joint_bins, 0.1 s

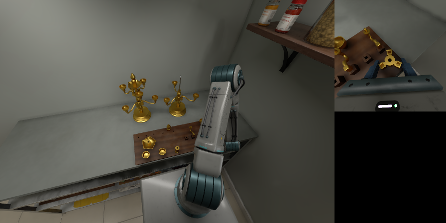R joints 30 54 -31 141 149 60 25, 324 -343 33, 52 -39 -76, -60 -80 0, 61. Torso joints 604. Base. Camera 0 130 784, 64 -16 -75, -24 -97 0

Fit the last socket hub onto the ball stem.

124 114 125 131 118 119 129 119 128 128 128 128
